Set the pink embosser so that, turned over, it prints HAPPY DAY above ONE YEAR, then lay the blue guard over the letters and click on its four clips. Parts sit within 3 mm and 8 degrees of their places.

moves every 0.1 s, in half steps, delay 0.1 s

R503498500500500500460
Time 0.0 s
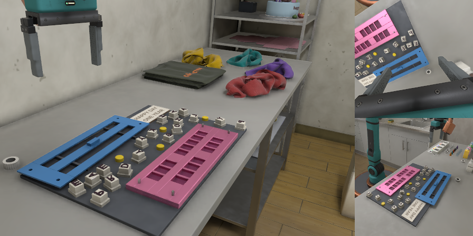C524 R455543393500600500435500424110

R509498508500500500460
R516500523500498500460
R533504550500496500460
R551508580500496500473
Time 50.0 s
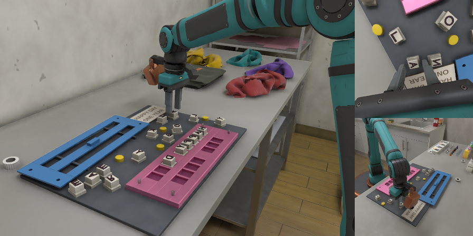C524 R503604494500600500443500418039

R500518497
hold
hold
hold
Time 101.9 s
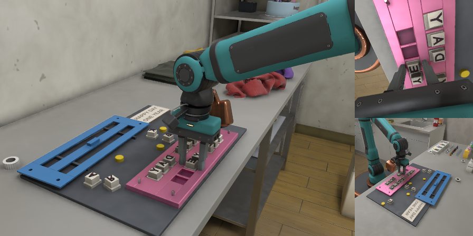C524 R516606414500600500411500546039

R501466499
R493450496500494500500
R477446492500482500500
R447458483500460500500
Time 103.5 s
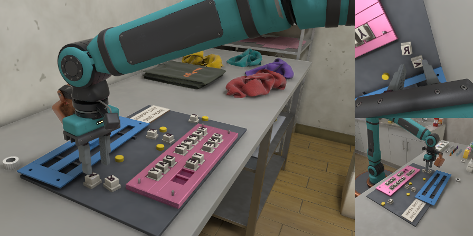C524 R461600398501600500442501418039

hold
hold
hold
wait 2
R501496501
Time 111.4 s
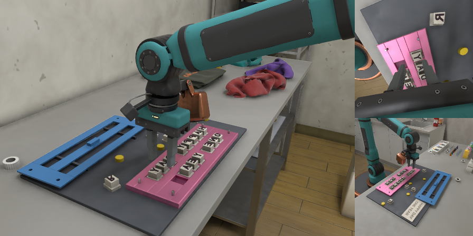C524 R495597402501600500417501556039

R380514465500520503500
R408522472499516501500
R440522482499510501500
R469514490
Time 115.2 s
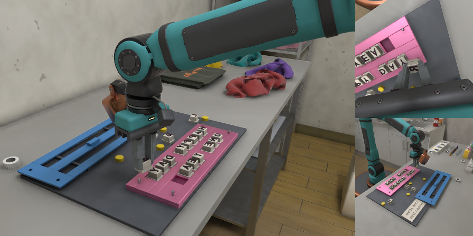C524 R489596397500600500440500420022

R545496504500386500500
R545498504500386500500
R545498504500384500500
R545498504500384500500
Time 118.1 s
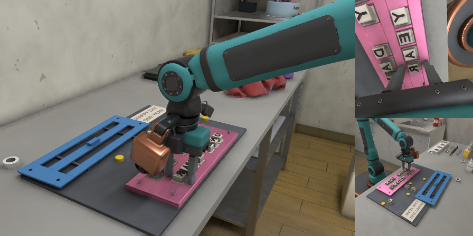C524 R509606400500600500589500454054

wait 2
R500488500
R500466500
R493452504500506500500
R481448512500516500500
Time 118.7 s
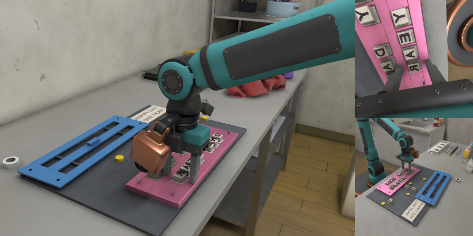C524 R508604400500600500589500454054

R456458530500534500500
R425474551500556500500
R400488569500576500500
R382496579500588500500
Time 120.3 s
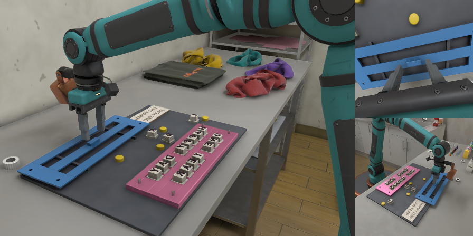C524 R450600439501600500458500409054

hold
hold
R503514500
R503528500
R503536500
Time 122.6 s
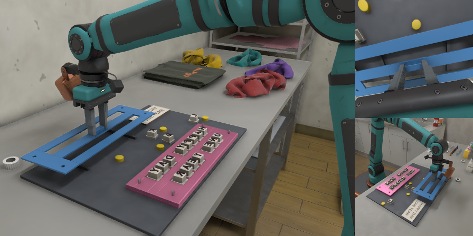C524 R456596438500600500457500410038

R624494479500502500500
R625496477
R627496476500504500500
R627498476
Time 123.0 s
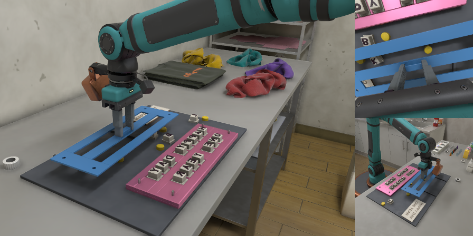C524 R475595435500600500456500410038

R627498476
R625498477500502500500
R624498479
R619498477
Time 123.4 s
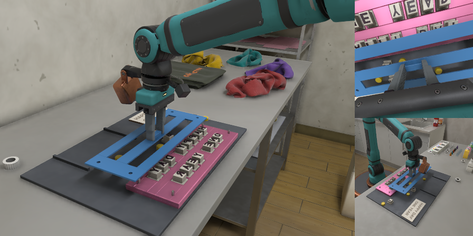C524 R495595432500600500455500411038

R605504481501502499500
R580514484
R553518490
hold
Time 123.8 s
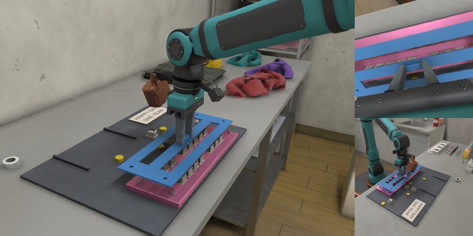C524 R512596429500600500454500411038

hold
hold
hold
R501506499
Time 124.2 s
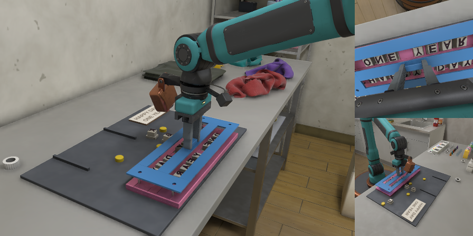C524 R516598428500600500454500411038

R501514499
R501518499
R500518500
R501516499
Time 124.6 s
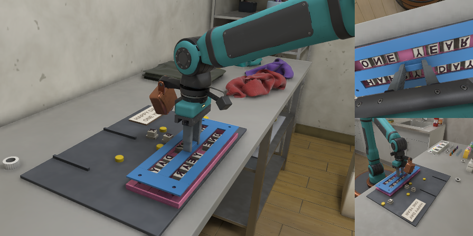C524 R516601428500600500454500411038

R501516499
R501514499
R501512499500500500500
hold
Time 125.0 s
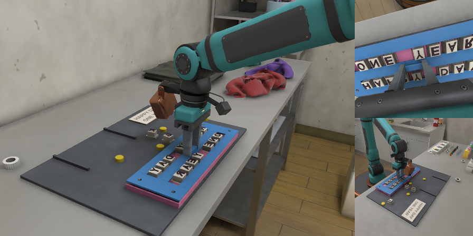C524 R516604428500600500454500411038

hold
hold
R501500499500500500512
hold
hold
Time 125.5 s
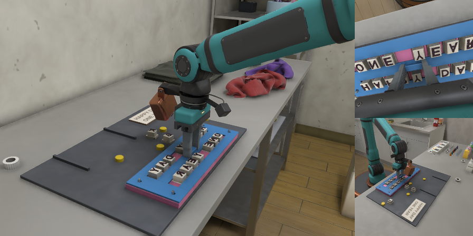C524 R516605428500600500454500411045

hold
R501494499
R501476499
R499456501
R492450514
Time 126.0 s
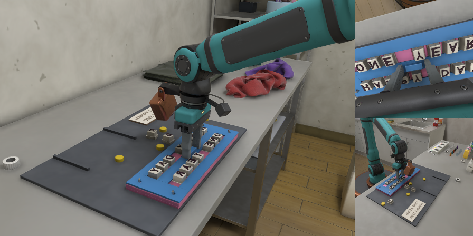C524 R516604428500600500454500411050

R484458532
R468474566
R454486596
R442496624
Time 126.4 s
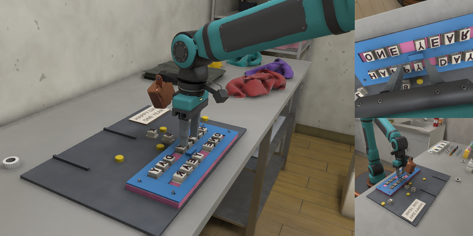C524 R513597433500600500454500411050

R437502635
R435508637
R439516629
R451524605
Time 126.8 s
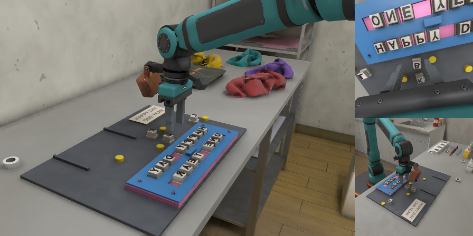C524 R503597453500600499454500411050

R464526576
R480518542
R491508519
hold
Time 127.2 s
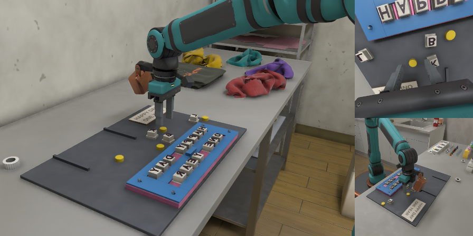C524 R496601468500600499454500411050

hold
hold
R501516499500500500487
R501532499
R500538500
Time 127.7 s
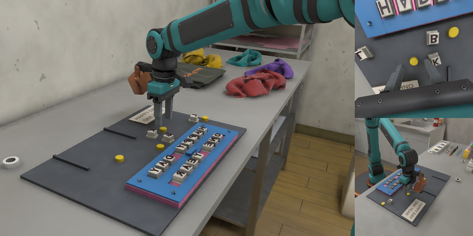C524 R496602469500600500454500411046

R500532500
R501522499
R501514499
R501508499
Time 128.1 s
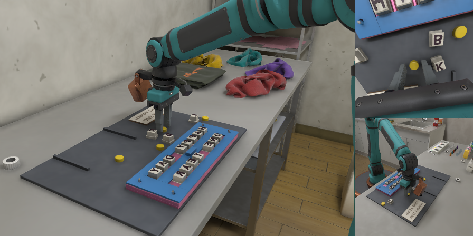C524 R496608469500600500454500411037

hold
hold
hold
R500498497500500500464
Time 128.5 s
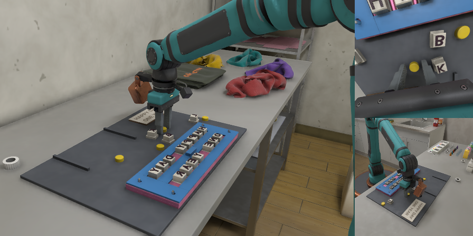C524 R496609469500600500454500411037

hold
hold
hold
R501494499
R501476499
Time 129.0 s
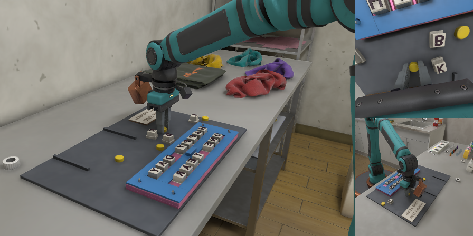C524 R496609469500600500454500411021

R503454500
R517438499
R537436502
R571446503
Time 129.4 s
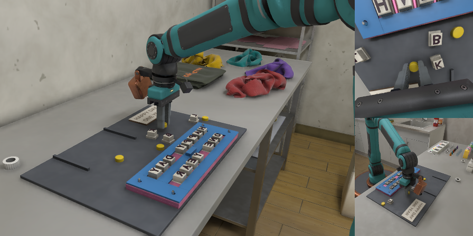C524 R496604469500600500454500411021

R603462503
R625482504
R629496505
R609512503
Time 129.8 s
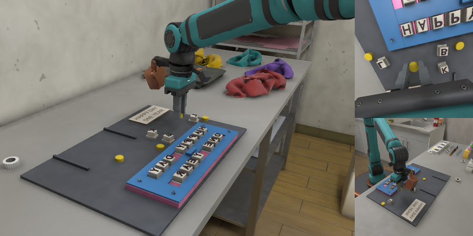C524 R511597470500600500454500411021

R582520503
R548518501
hold
hold
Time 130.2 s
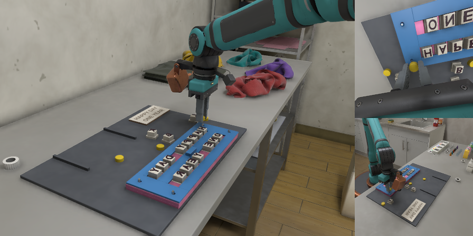C524 R525600471500600499454500411021

hold
hold
R500506497
R500512497
R501518499
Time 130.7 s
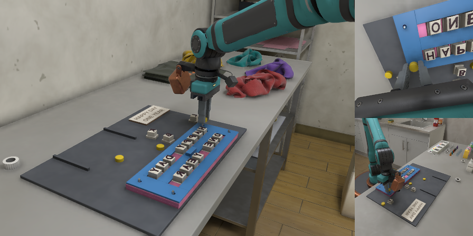C524 R526601471500600500454500411021

R501516499
R501516499
R500516497
R501520499
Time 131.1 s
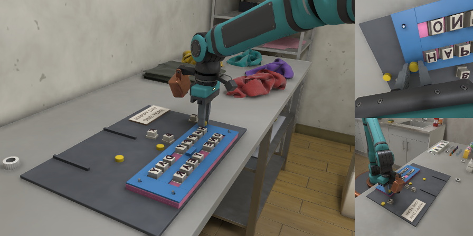C524 R526604471500600500454500411021

R501520499
R501522499
hold
hold
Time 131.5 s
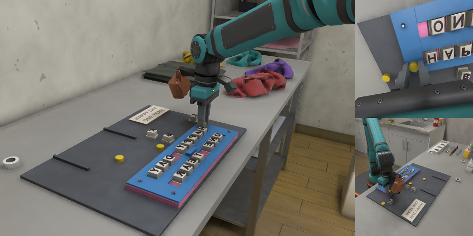C524 R526605471500600500454500411021

R503508497
R503498497
R503496497
R503494497
hold
hold
R501496499
hold
hold
hold
R501498499
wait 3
R501498499500500500515
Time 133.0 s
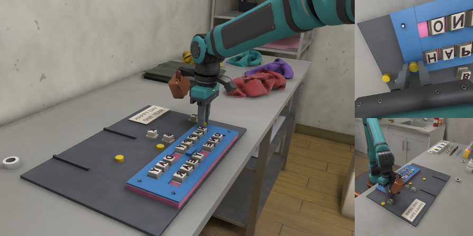C524 R526605471500600500454500411021

hold
hold
R500482497
R501460499
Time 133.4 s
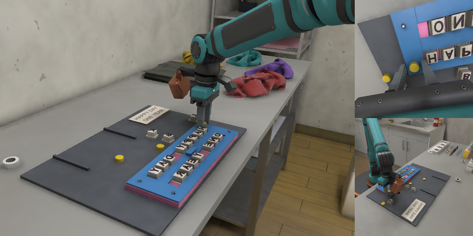C524 R526605471500600500454500411036

R503450508500498500500
R508456527500494500500
R511476562500486500500
R518498601500476500500
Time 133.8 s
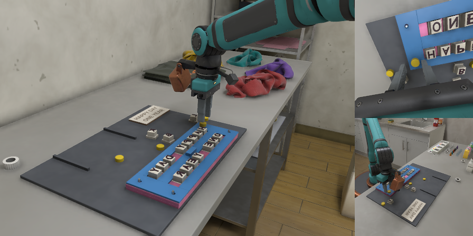C524 R527599473500600500455500411036

R519514611500474500500
R519526597500478500500
R512522563501486499500
R507512531503492500500
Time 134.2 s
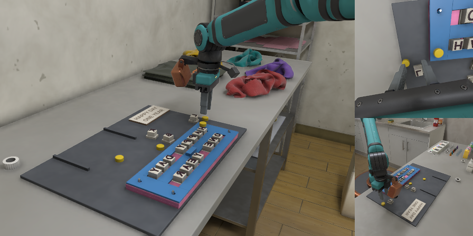C524 R529600489500600499466499406036

hold
hold
hold
R500502500
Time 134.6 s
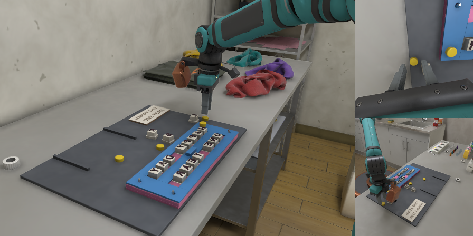C524 R530602493500600500470500405036

R500516500
R500530500
R500536500
R499532499
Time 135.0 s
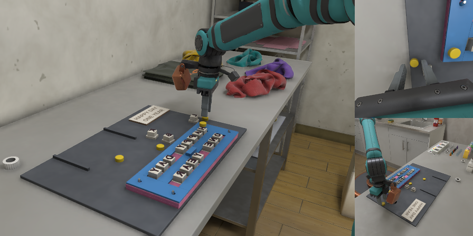C524 R530605493500600500470500405036

R500522497
R500512497
hold
hold
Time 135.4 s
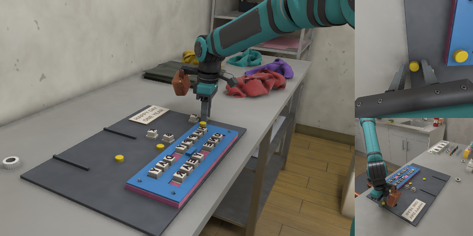C524 R530609493500600500469500405036

hold
R500498497
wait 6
R500496497500500500464
hold
hold
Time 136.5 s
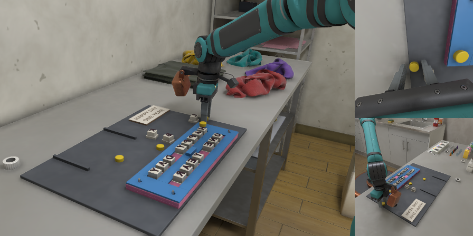C524 R530609493500600500469500405026

hold
R500486497
R500466497
R504446490
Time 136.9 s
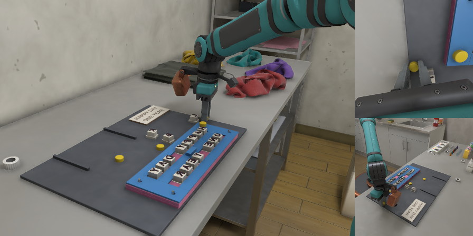C524 R530608493500600500470500405021

R512436473
R526440442
R543454407
R558470376
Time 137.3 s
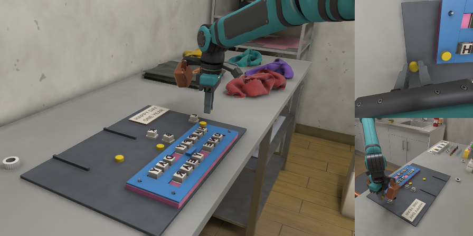C524 R532599488500600500470500405021

R564488361
R559504372
R546518398
R530522432
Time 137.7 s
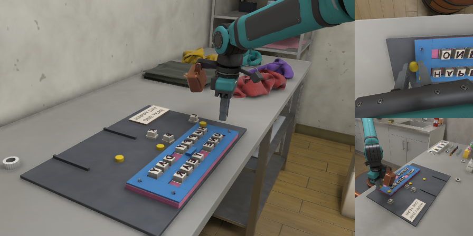C524 R542598467500600501470500405021

R516516463
R508506483
hold
hold
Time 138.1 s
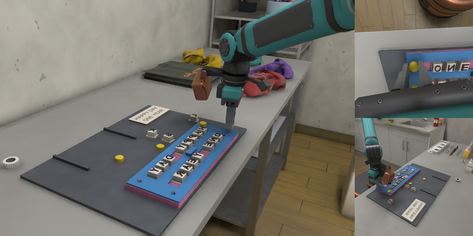C524 R545601461500600500470500405021

hold
R500506497
R500512497
R500516497
R500516497
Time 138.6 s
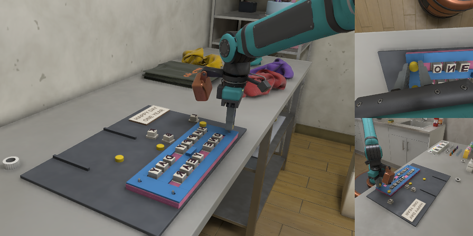C524 R545601461500600500469500405021

R500516497
R500518497
R500520497
R500522497
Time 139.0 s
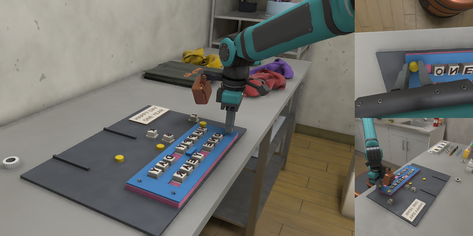C524 R545604461500600500469500405021

R500520494
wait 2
R500508494
R500496494
R500494494
hold
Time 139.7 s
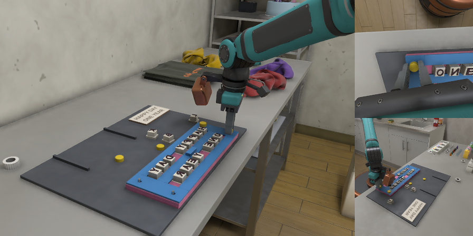C524 R545604461500600501469501405021

hold
hold
R500496497500500500500
hold
hold
hold
R500498497
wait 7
R500498497500500500511
hold
hold
